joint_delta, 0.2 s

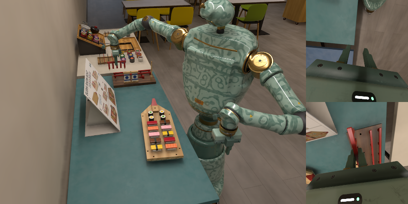R joints 54 102 -90 58 -79 73 -41, 159 -778 952, -1 -1 -100, -52 -85 1, 9. L joints 49 60 -49 121 115 -125 -33, 389 300 977, 0 1 -100, -79 61 1, 39. Torso joints 377. Base. Camera 1088 576 1713, -58 -58 -57, -72 70 1

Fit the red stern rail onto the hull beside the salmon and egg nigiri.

R520496601559363582581491 L499501501501500501499500
